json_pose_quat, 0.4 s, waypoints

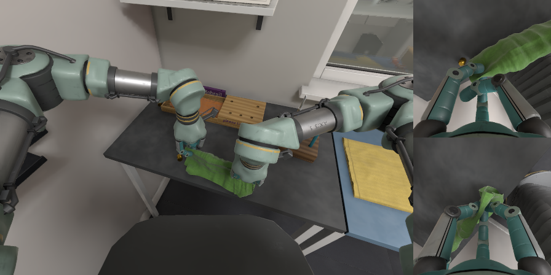R 396 -126 82, 29 -11 -95, -90 32 -31, 1, tips 0 -7 145, 6 8 145, -6 7 145. L 478 39 95, 4 -2 -100, -39 -92 0, 14, tips 0 -28 102, 6 -1 145, -9 -5 147. Base. Head -1 47. Camera 106 -1 565, 68 -1 -74, -1 -100 0
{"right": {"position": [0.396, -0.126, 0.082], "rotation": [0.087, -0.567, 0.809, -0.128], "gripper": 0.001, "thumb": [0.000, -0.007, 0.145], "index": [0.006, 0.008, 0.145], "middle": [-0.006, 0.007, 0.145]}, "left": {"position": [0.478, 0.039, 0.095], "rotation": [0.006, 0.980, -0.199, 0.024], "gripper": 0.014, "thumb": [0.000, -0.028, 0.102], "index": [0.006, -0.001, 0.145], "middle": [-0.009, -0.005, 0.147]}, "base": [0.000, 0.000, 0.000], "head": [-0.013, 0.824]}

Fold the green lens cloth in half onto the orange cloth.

{"right": {"position": [0.390, -0.126, 0.088], "gripper": 0.000, "thumb": [0.000, 0.004, 0.139], "index": [0.001, 0.000, 0.141], "middle": [-0.001, 0.000, 0.141]}, "left": {"position": [0.470, 0.041, 0.101], "rotation": [0.002, 0.978, -0.207, 0.000], "gripper": 0.000, "thumb": [0.000, -0.028, 0.101], "index": [0.004, -0.003, 0.145], "middle": [-0.004, -0.003, 0.145]}}
